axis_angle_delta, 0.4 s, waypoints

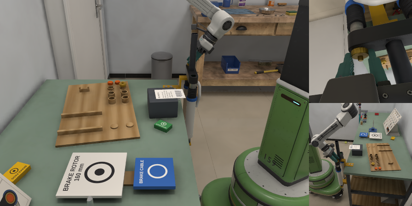R 188 -418 114, 52 -25 -82, 45 89 0, 30. Base. Camera 840 590 558, -36 -79 -49, -91 42 0

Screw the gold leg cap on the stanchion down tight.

position: 0.0 0.0 -0.1; rotation: -0.29 0.05 0.95 0.1; gripper: 4.1
base: 0.0 0.0 0.0
